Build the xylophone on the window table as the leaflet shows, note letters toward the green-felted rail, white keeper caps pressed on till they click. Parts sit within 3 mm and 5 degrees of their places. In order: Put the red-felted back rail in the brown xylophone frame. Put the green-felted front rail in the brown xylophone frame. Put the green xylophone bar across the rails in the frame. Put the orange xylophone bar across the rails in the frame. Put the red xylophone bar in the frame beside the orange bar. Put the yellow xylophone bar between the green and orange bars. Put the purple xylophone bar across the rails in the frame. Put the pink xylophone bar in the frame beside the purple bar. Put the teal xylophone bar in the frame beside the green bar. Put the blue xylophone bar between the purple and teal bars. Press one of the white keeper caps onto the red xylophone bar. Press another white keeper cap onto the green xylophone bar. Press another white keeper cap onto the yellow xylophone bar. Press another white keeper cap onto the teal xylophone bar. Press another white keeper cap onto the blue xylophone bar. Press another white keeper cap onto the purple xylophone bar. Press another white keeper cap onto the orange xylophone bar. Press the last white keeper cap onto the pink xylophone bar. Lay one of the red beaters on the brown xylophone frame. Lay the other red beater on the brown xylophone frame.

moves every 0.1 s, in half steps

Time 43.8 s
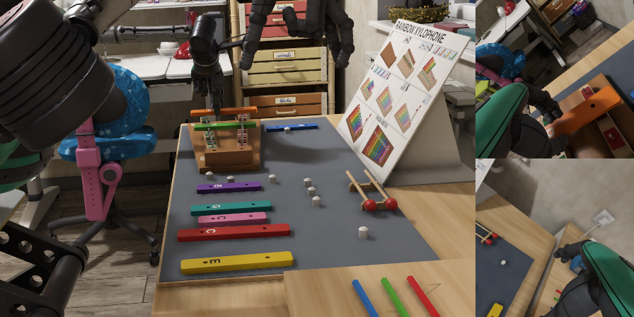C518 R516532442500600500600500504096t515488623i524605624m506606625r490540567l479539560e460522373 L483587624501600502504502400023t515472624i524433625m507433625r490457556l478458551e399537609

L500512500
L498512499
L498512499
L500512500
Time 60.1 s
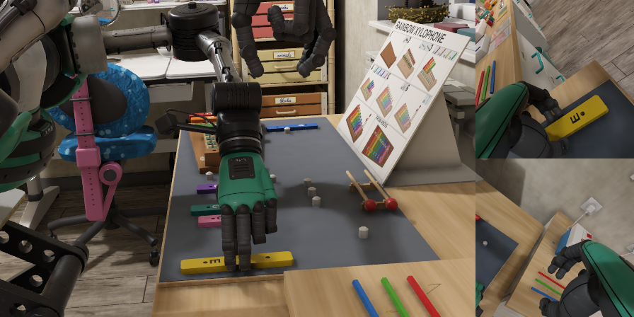C518 R511530419500600500600500504036t515521624i524573625m506572625r490540566l479539560e444527361 L496598445499600499493501600031t515476624i524430625m506430625r490460566l479461560e479533550

L500504500t500501500i500501500m500501500l500501500
Lt500498500i500502500m500503500
R500500500 Lt500499500i500501500m501500500
Lt500494499i500503499m500502499r500499499l500500499
Lt501488498i499505499m500504499r500500497l501500497
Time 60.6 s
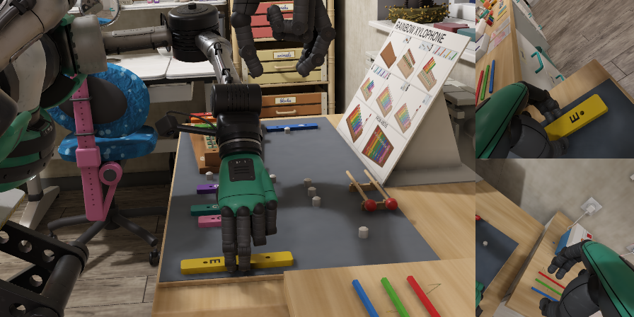C518 R511530420500600500600500504036t515521624i524573625m506572625r490540566l479539560e444527361 L496599445499600499493501600027t515475624i524433625m506432625r490460565l479461559e479533549

Lt501485497i499506499m500506498r500500497
Lr500500497l501500497
Lt501487497i500506499m500506499r500500497l501500497
Lr500500497
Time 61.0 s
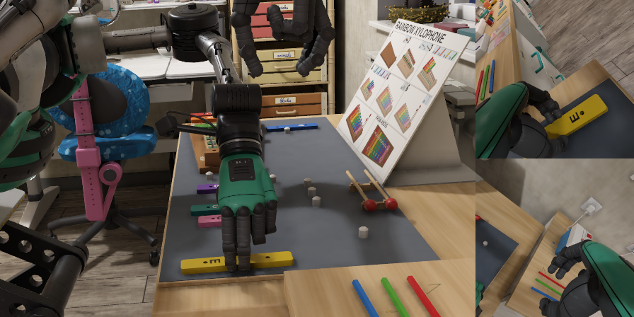C518 R511530420500600500600500504036t515521624i524573625m506572625r490540566l479539560e444527361 L496599445499600499493501600024t515473624i524434625m507434625r490460561l480461555e479533549

Lt501486496i500507498m499506498r500500497l500500498
Lr500499497l500500498
hold
L498498499
L500478500i499506499r499499499l500499499
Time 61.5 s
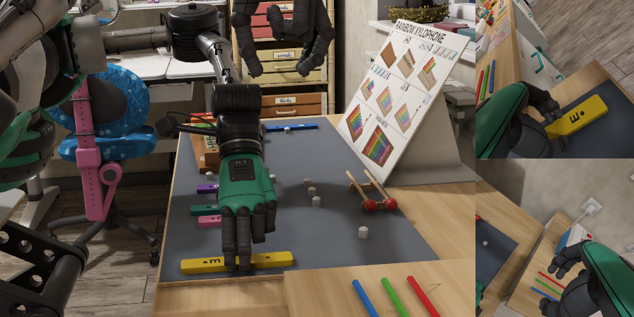C518 R511530420500600500600500504036t515521624i524573625m506572625r490540566l479539560e444527361 L496599445499600499493501600023t515473624i524435625m506434625r491460558l479461553e479533549

L500450504e496468507
L499418528e488458533
L498406556r500499499l500499499e479458558
L496426592
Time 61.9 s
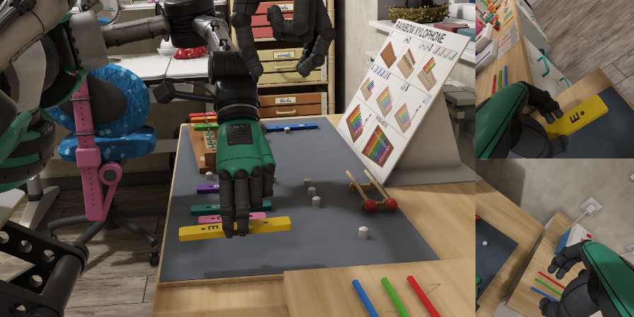C518 R511530419500600501600500504036t515521624i524573625m506572625r490540566l479539560e444527361 L496585450499600499493501600023t515472624i524434625m506434625r490459557l479460552e477526556

L495458618
L494484632t501486497i499507498r500499499l500499499e446508613
L495496634e436512611
L493500636502502501500e427516603
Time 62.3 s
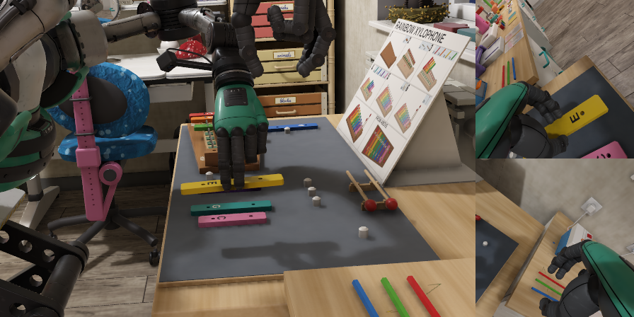C518 R511530420500600501600500504036t515521624i524573625m506572625r490540566l479539560e444527361 L495579475500600498493502600023t515472624i524434625m506434625r490457556l478459551e466526578

L492502635e418522597
L492500635e411520588
L493502636
L493500636502502501500
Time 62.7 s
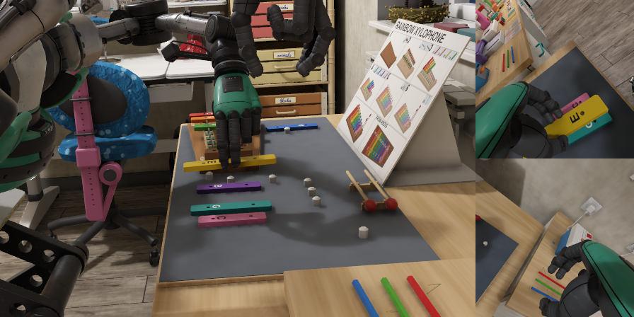C518 R511530420500600501600500504036t515521624i524573625m506572625r490540566l479539560e443527361 L493579502500600498494502600023t515472624i524434625m506434625r490457556l478459551e449531597

L493502636
L495502634
L495502634
L493502636
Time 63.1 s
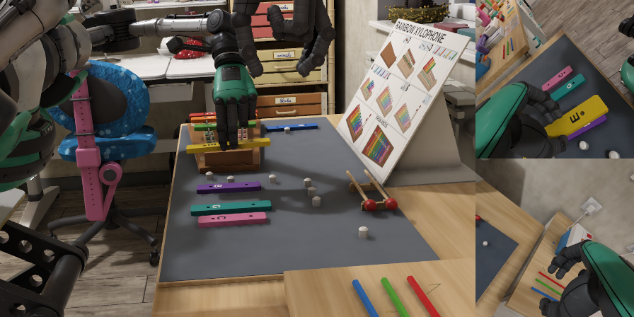C518 R511530420500600501600500504036t515521624i524573625m506572625r490540566l479539560e443527361 L492580529500600498494502600023t515472624i524434625m506434625r490457556l478459551e429535606

L493502636502502501500
L493502636
L493502636
L493500636501502503500
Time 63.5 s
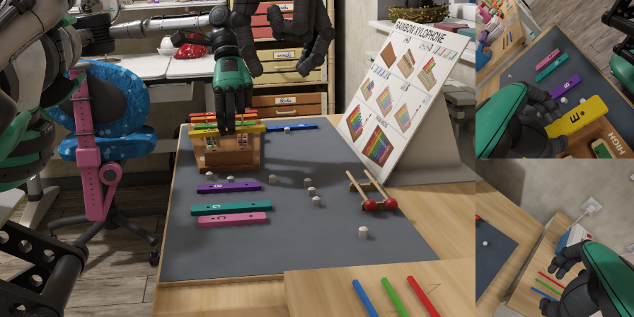C518 R511530420500600501600500504036t515521624i524573625m506572625r490540566l479539560e443527361 L491580553501600498495502600023t515472624i524434625m506434625r490457556l478459551e415537609

L495500637
L493502636
L493502636
L493500636502502501500
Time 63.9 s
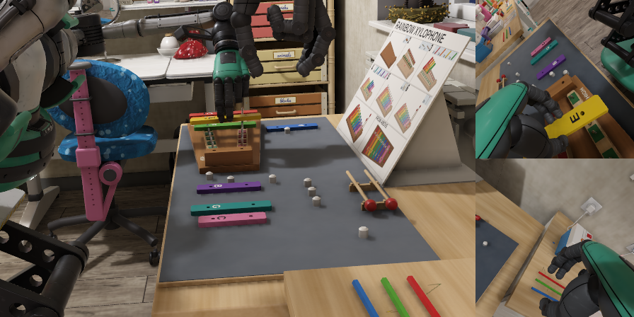C518 R511530420500600501600500504036t515521624i524573625m506572625r490540566l479539560e443527361 L490580583500600497496503600023t515472624i524434625m506434625r490457556l478459551e410537610

L495502634
L493506629
L494510617
L495522578
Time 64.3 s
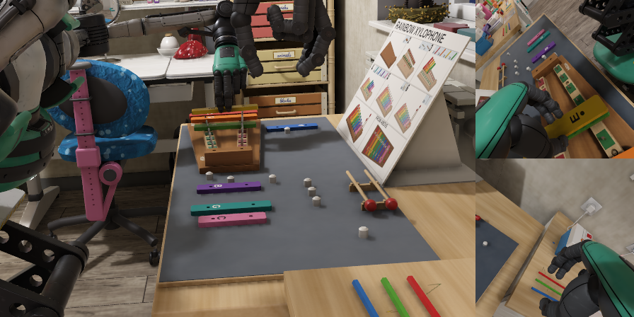C518 R511530420500600501600500504036t515521624i524573625m506572625r490540566l479539560e443527361 L488581609501600497497503600023t515472624i524434625m506434625r490457556l478459551e414537609

L498530537
L500524512
hold
hold
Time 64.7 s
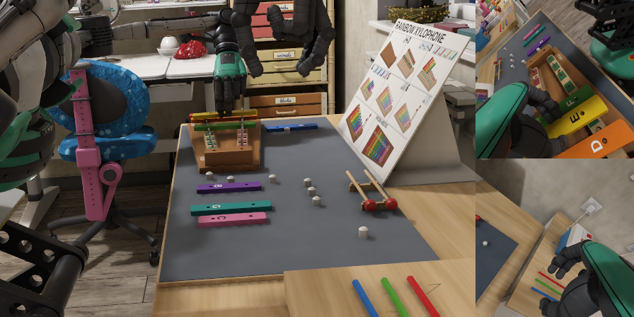C518 R511530420500600500600500504036t515521624i524573625m506572625r490540566l479539560e443527361 L488585614500600498497502600023t515472624i524434625m506434625r490457556l478459551e416538609

hold
L498500499502500501500
L498498499502502504500
L498500499
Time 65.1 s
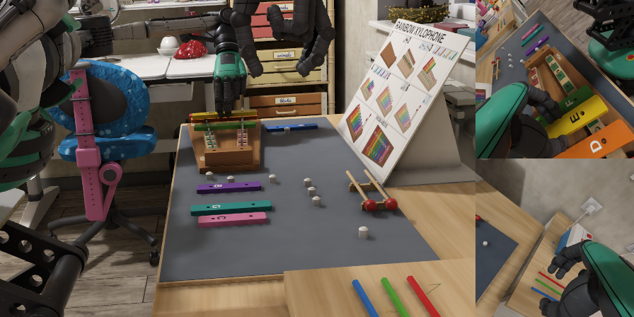C518 R511530420500600500600500504036t515521624i524573625m506572625r490540566l479539560e444527361 L488585614499600499498501600023t515472624i524434625m506434625r490457556l478459551e416538609

L498506499501500503500
L497512501
L497512501
L500512500
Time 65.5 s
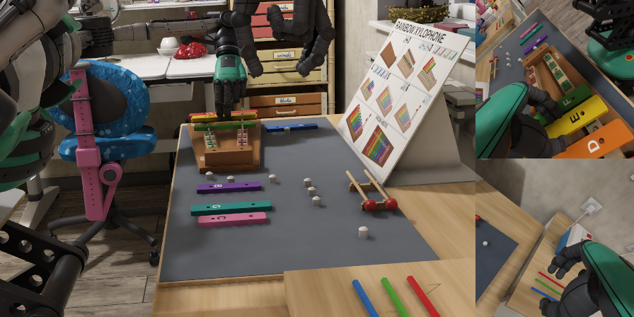C518 R511530420500600500600500504036t515521624i524573625m506572625r490540566l479539560e444527361 L488587614498600499497501600023t515473624i524434625m506434625r490457556l478459551e416538609

L500512500
L500510500
hold
hold
hold
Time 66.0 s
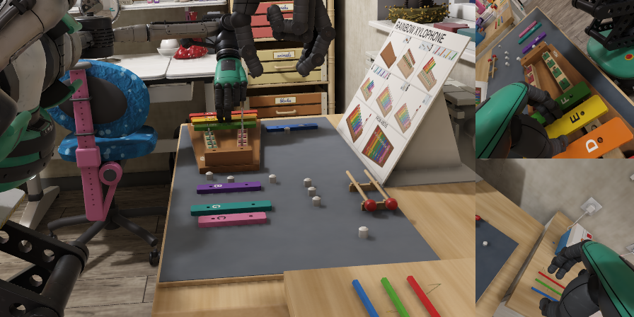C518 R511530420500600500600500504036t515521624i524573625m506572625r490540566l479539560e444527361 L488589614498600499497501600023t515473624i524434625m506434625r490457556l478459551e416538609

Lt500493498i499504499m500503499
L500498500t500501500i500501500m500501500
Li500499500m500499500
Lt500501500i500498500m500498500
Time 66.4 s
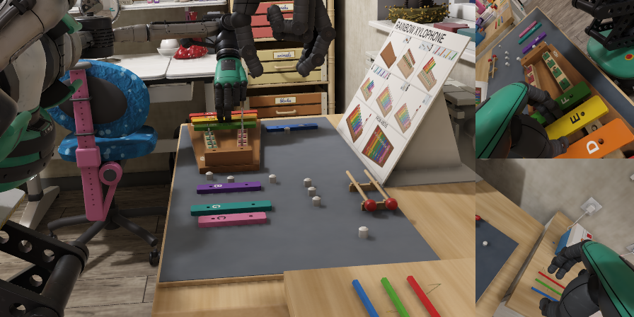C518 R511530420500600500600500504036t515521624i524573625m506572625r490540566l479539560e444527361 L488589614498600499497501600026t515475625i524433625m506433625r490457556l478459551e416538609

L500498500t500501500i500497500m500497500
Lt500503500i500497500m500497500
Lt500504500i500497500m500495500
Lm500497500
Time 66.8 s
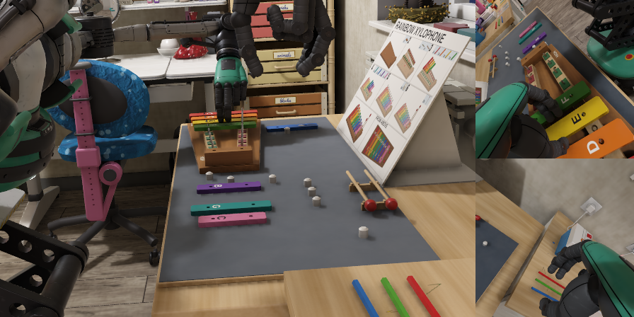C518 R511530420500600501600500504036t515521624i524573625m506572625r490540566l479539560e444527361 L488588614498600499497501600030t515476624i523431625m506430624r490457556l478459551e416538609

Lt500504500i500498500m500497500
Li500498500
Lt500504500
L500496500i501497500
Lt500505501m500499501
Lm500500501
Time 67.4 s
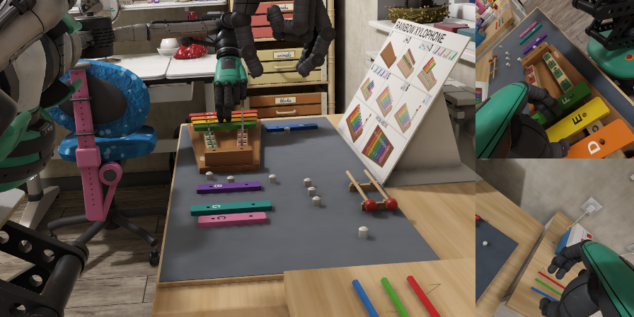C518 R511530420500600501600500504036t515521624i524573625m506572625r490540566l479539560e444527361 L488588614498600499497501600035t515478624i524428625m506428625r490457556l478459551e416538609

Li500500501m500502500
Li499501500
hold
L499486502t500504500m500499500r500500503l500501503
L499462502r500501504
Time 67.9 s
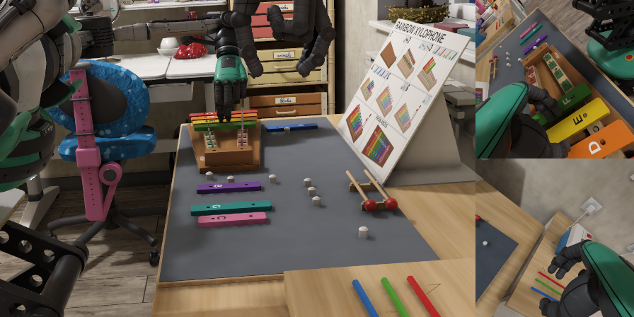C518 R511530420500600500600500504036t515521624i524573625m506572625r490540566l479539560e444527361 L488586614498600499497501600037t515481625i523429625m506429625r490458557l478459552e416538609

L498450473498500499500t500501500i500499500r500502507l501502506
L500462422t500498500r500501504l501501503
L498480380t500497500r500500504
L499492364r500500502l500500502
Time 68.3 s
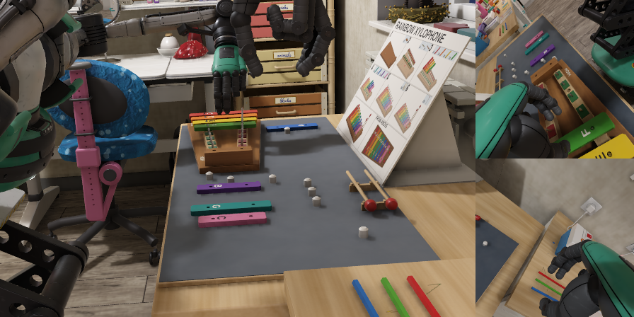C518 R511530420500600500600500504036t515521624i524573625m506572625r490540566l479539560e444527361 L488580597498600499497501600036t515479625i523428625m506428625r490459563l479461556e412537610

L499496361498500499500r500500502
L500498360r500500502
L500498360498500499500l500500502
L500500360r500501501
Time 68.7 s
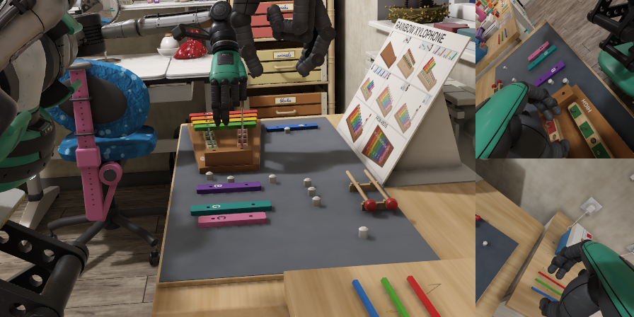C518 R511530420500600500600500504036t515521624i524573625m506572625r490540566l479539560e444527361 L488579569498600500497500600036t515479625i523428625m506428625r490459566l478461559e411537610

L500500360498500499500
L499500361
L499498361498500496500e552500493
L500500360e565498487
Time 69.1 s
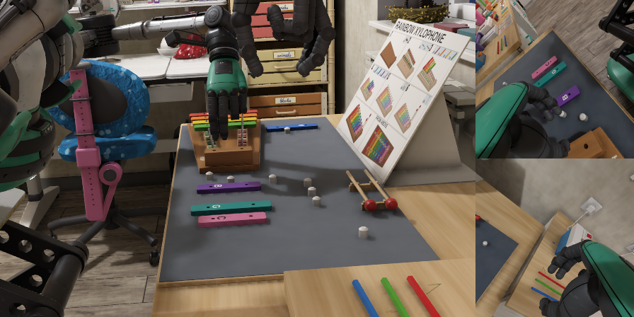C518 R511530420500600500600500504036t515521624i524573625m506572625r490540566l479539560e444527361 L488579542499600500497500600036t515479625i523428625m506428625r490460566l478461559e419538609

L500518370e569502485
L499550390
L501564425
L500556462
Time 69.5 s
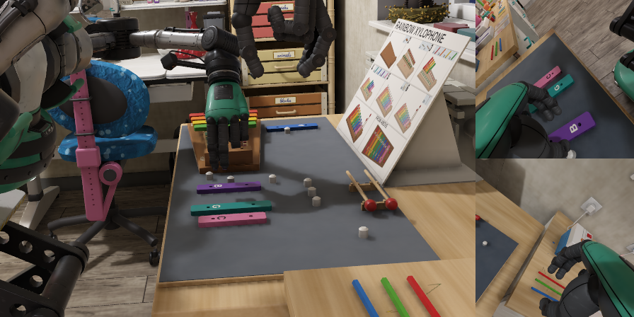C518 R511530419500600500600500504036t515521624i524573625m506572625r490540566l479539560e444527361 L488589522499600500497500600036t515479625i523428625m506428625r490460566l478461559e432539605

L499538487
L498518499
hold
hold
L500500500500502500500
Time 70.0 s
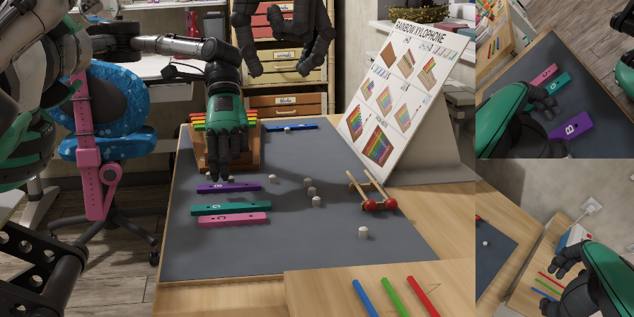C518 R511530420500600501600500504036t515521624i524573625m506572625r490540566l479539560e444527361 L488592521499600499497501600036t515479625i523428625m506428625r490460566l478461559e433541605

hold
hold
L500516500
L503532499t500497500i500502501m500502501
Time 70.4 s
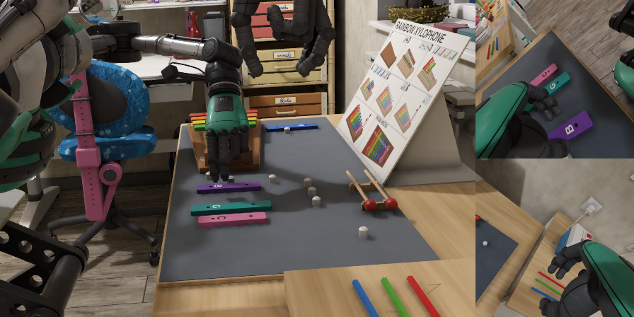C518 R511530420500600501600500504036t515521624i524573625m506572625r490540566l479539560e444527361 L488593521499600499498501600036t515479625i523428625m506428625r490460566l478461559e433541605

L501536498i500501500m500501500l501500500
L501528498501500498500t500492498i500503499m500503499r500500498l501500499
Lt500499500i500502500m500501500r499500500l501500500
Lt500501500r500500501
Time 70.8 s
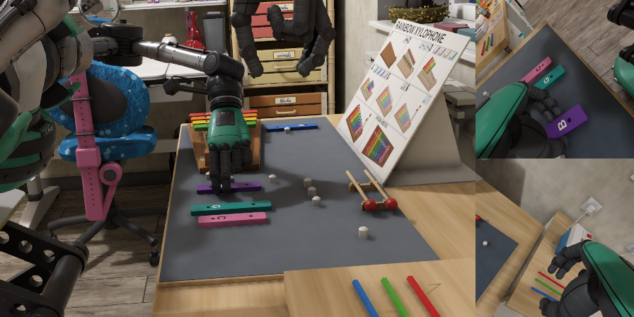C518 R511530420500600500600500504036t515521624i524573625m506572625r490540566l479539560e444527361 L489599521500600500498500600028t515474624i523430625m506431625r490460565l479461559e434543605

L500502500i500499500l500500501
Lt500495499i500501499m500503499r500500499l500500499
Lt501489498i500504499m500505498r500500497l500500497
Lt501486497i500506499m500507498
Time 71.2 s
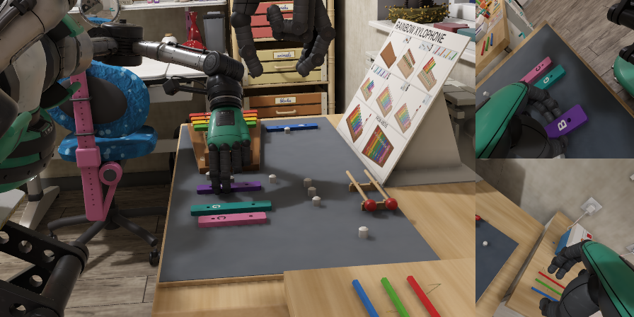C518 R511530420500600500600500504036t515521624i524573625m506572625r490540566l479539560e444527361 L489599522500600500498500600025t515473624i523432624m506433624r490460564l479461558e434543605

Lr500500497l501500497
Lt501488497i499505499m500505499r500500497
Lt501487497r500500497l501499498
Lr500500497l500500498
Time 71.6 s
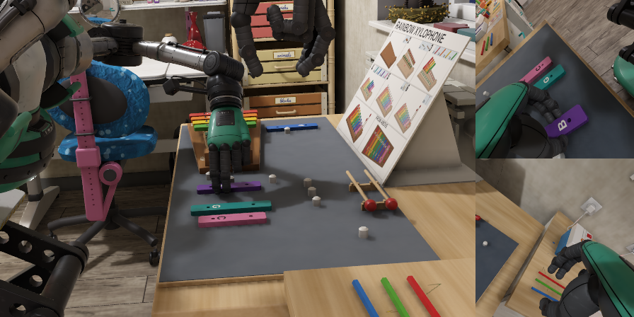C518 R511530420500600500600500504036t515521624i524573625m506572625r490540566l479539560e444527361 L489599522500600500498500600024t515472624i523433625m506434625r490460560l479460555e434543605

Lm500505498l500500498
Li500505499m500506498r500499497l500500498
L498490499
L498470499
L500440512r499499499l500499499
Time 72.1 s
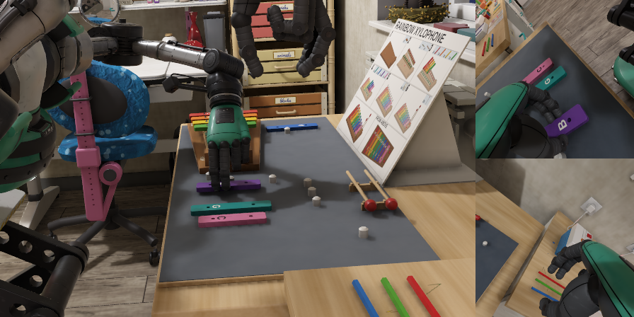C518 R511530419500600500600500504036t515521624i524573625m506572625r490540566l479539560e444527361 L489597521500600500498500600023t516472624i524433625m506433625r491459557l479460552e433542605

L499414531
L497414560
L498438589i499506499r500499499l500499499
L496466609
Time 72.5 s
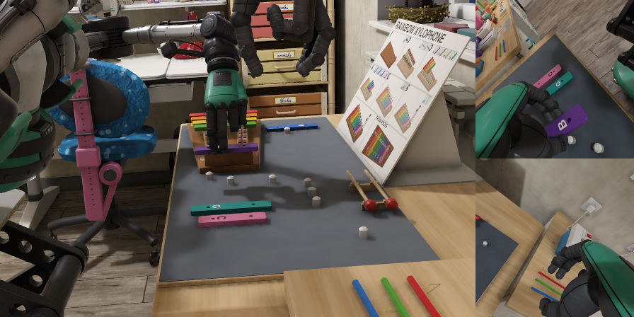C518 R511530419500600501600500504036t515521624i524573625m506572625r490540566l479539560e444527361 L488581532501600500498501600023t516472624i524433625m506433625r490459557l478459551e426539607

L497486619501502503500
L496496621
L498500622502502501500
L497502619
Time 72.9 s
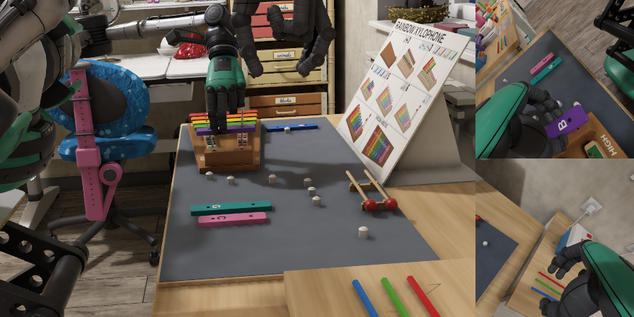C518 R511530420500600501600500504036t515521624i524573625m506572625r490540566l479539560e444527361 L488579556500600499499501600023t516472624i523433625m506433625r490458556l478458551e414537609

L498508615
L498518589502502501500
L499528549
L498526518
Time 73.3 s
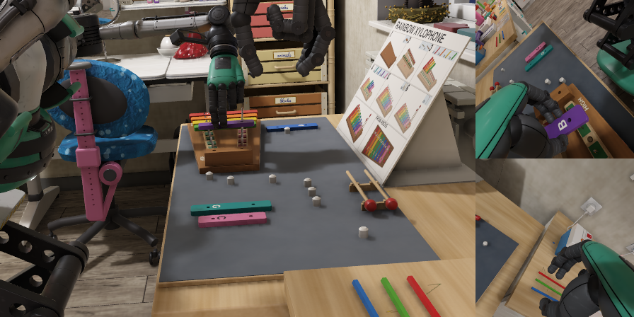C518 R511530420500600501600500504036t515521624i524573625m506572625r490540566l479539560e444527361 L487582574501600499500501600023t516472624i523433625m506434625r490458556l478458551e409537610

L500514504
hold
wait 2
L498500499
L498502499499500502500
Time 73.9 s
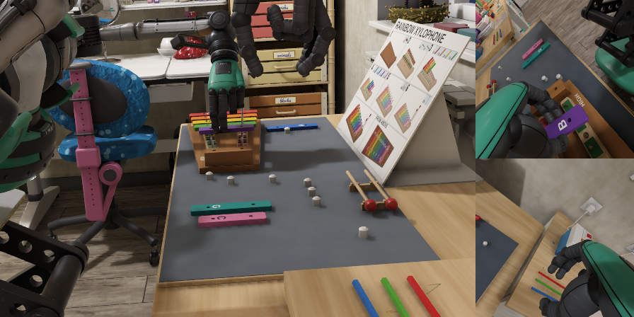C518 R511530420500600500600500504036t515521624i524573625m506572625r490540566l479539560e444527361 L487584574500600500500500600023t516472624i523433625m506433625r490458556l478458551e409537610

L498504499498500503500
L500508500
L500510500
L500512500
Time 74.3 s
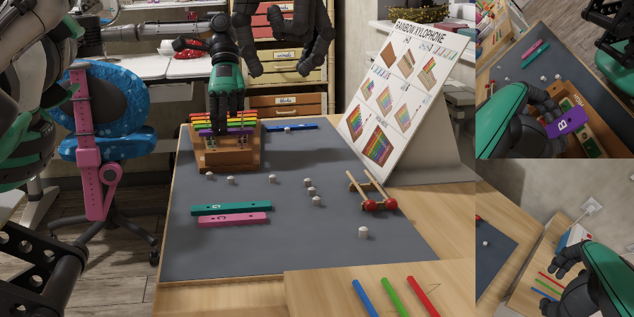C518 R511530420500600500600500504036t515521624i524573625m506572625r490540566l479539560e444527361 L487586574499600499500501600023t516472624i523433625m506433625r490458556l478458551e410537610

L500510500
L500510500
L500510500
L500512500
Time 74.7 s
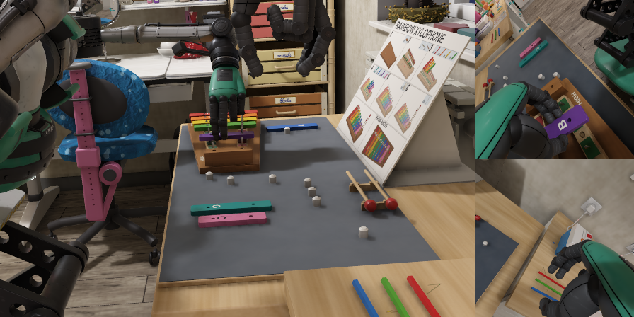C518 R511530420500600500600500504036t515521624i524573625m506572625r490540566l479539560e444527361 L487588574499600499500501600023t516472624i523433625m506434625r490458556l478458551e410538610

L498512499
hold
hold
L500500500
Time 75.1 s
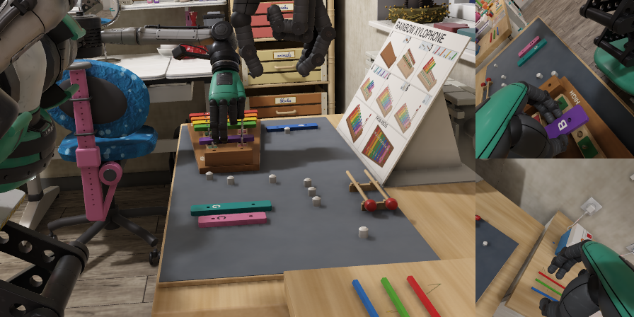C518 R511530420500600500600500504036t515521624i524573625m506572625r490540566l479539560e444527361 L487590574499600499500501600023t516472624i523433625m506434625r490458556l478458551e410538610

hold
Lt500490498i500505499m499505499r500499500
L500498500t500496499i500502499m500502499
Lt500501500i500499500m500499500r500501500
Lt500501500r500501500
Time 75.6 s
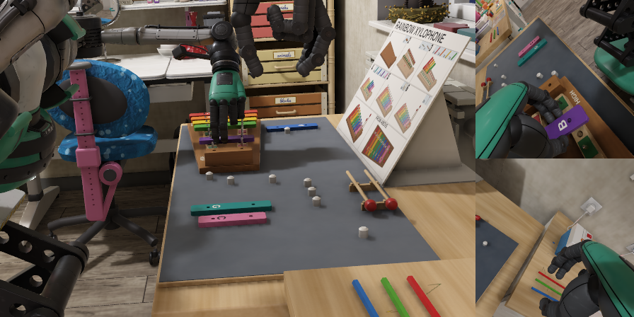C518 R511530420500600500600500504036t515521624i524573625m506572625r490540566l479539560e444527361 L487590574499600499500501600026t516473624i524432625m506432625r490458556l478458551e410538610

L500498500t500501500i500498500m500498500
Lt500502500i500497500m500498500
Lt500503500m500497500
Lt500503500r500500502l500501501
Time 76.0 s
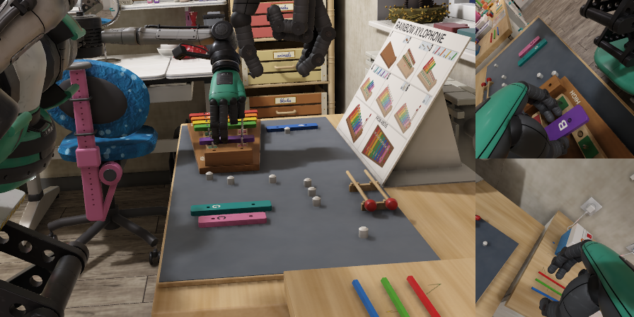C518 R511530420500600500600500504036t515521624i524573625m506572625r490540566l479539560e444527361 L487590574499600499500501600031t515476624i524429625m506430625r490458556l478458551e410538610

Lr500500504l500501504
Lt500502500m500499500r500501503l500501503
Lr500501506l501501505
Ll500500503
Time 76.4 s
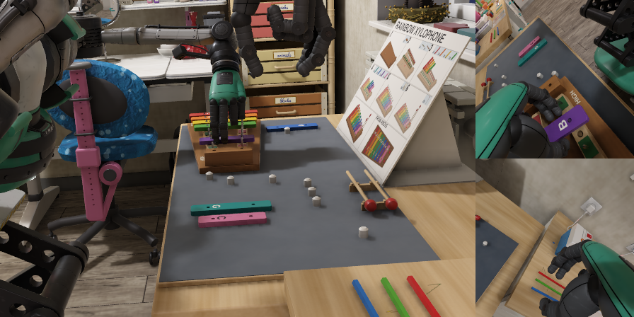C518 R511530420500600500600500504036t515521624i524573625m506572625r490540566l479539560e444527361 L487590574499600499500501600034t515478624i524429625m506428625r490460562l478460556e410538610

Lr500500504l500500503
L500496500t500501500i500499500m500499500r500500502
L500476500r500500502
L499452494l501500501
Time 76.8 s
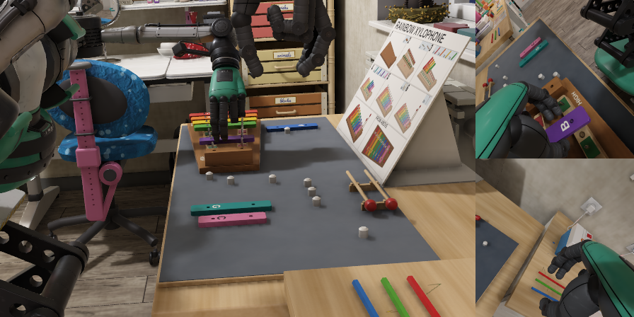C518 R511530420500600500600500504036t515521624i524573625m506572625r490540566l479539560e444527361 L487587574499600499500501600036t515478624i524428625m506428625r490460565l478460558e410538610

L501446458
L506456413500498500500
L508474379l500501501
L510490366498498499500
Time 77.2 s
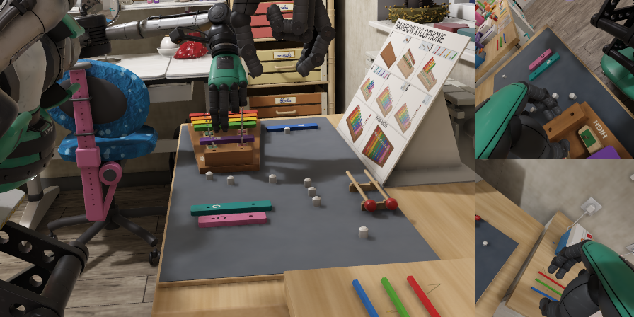C518 R511530419500600500600500504036t515521624i524573625m506572625r490540566l479539560e444527361 L488579556499600499499501600036t515479624i524428625m506427625r490460566l479461559e414538609

L509498361498498499500
L509500361
L510498362498498499500e582508479
L510498362498496499500e587504472
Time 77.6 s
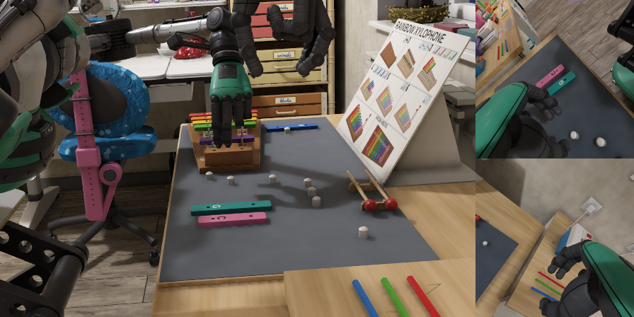C518 R511530420500600500600500504036t515521624i524573625m506572625r490540566l479539560e444527361 L490579532499600499498501600036t515479624i524428625m506427625r490460566l478461559e429540607

L510498362e597504460
L509500361499498497500e601506451
L509502361499498497500e601506439
L509504363e598502430
